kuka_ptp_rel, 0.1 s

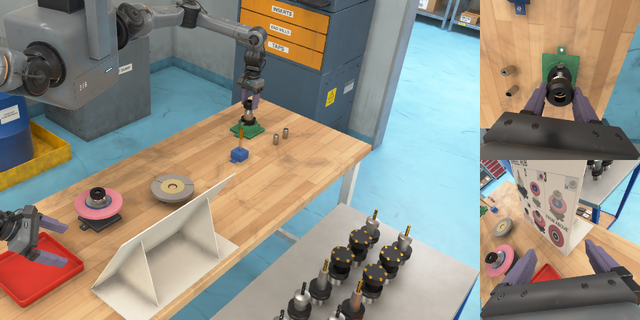R joints 10 120 -82 121 28 30 -103, 280 -469 208, 58 53 -62, 56 -81 -17, 94. L joints 45 80 -55 77 -79 -5 150, 386 624 132, 0 0 -100, -91 41 0, 49. Torso joints 526. Base. Camera 974 -1225 1118, -26 79 -55, 93 36 8

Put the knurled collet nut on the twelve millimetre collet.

L: PTP_REL {A1 -0.29, A2 -0.22, A3 -0.14, A4 -0.26, A5 0.46, A6 -0.05, A7 -0.12}
L: GRIP(38.9)
